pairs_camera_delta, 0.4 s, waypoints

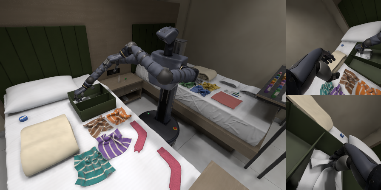R -601 55 1263, -23 87 43, -73 14 -66, 0, tips 14 40 124, 23 51 126, 2 51 127, -13 48 122, -28 49 110. L -235 -188 972, -32 81 50, 93 17 33, 43, tips 15 -18 124, 21 -75 126, 4 -76 125, -13 -76 122, -27 -78 110. Base. Camera 1437, 7 -83 -56

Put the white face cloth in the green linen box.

R: position x=+2 y=-4 z=-1 rotation rx=+0.4 ry=-0.3 rz=-0.2 grip=+26 thumb thumb_x=+1 thumb_y=-14 thumb_z=+0 index index_x=-2 index_y=+18 index_z=-2 middle middle_x=+2 middle_y=+17 middle_z=-3 ring ring_x=+0 ring_y=+18 ring_z=-1 little little_x=+0 little_y=+17 little_z=+0 | L: position x=+1 y=+0 z=+1 grip=+1 thumb thumb_x=+0 thumb_y=+0 thumb_z=+0 little little_x=-1 little_y=+1 little_z=+0 | base forward=+1 left=+0 turn_left=+0.0
